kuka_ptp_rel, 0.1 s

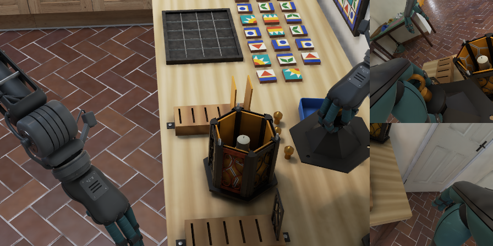R joints -45 15 0 119 13 -35 -4, 265 -260 1005, 1 0 -100, 99 17 1, 96, tips 15 -12 123, 21 106 124, 4 106 125, -13 107 122. L joints 68 57 -117 96 124 -32 -90, 376 229 1046, 0 -1 -100, 11 99 -1, 24, tips 16 -27 122, 24 -70 124, 6 -62 123, -10 -43 56. Torso joints 700. Base. Camera 733 -498 1752, -55 47 -69, 65 76 0

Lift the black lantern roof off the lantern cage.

R: PTP_REL {A1 0.05, A2 0.00, A3 -0.01, A4 -0.07, A5 0.01, A6 0.03, A7 -0.01}
L: PTP_REL {A1 -2.88, A2 -2.81, A3 1.12, A4 -5.61, A5 3.55, A6 -0.47, A7 -4.73}
L: GRIP(9.5)
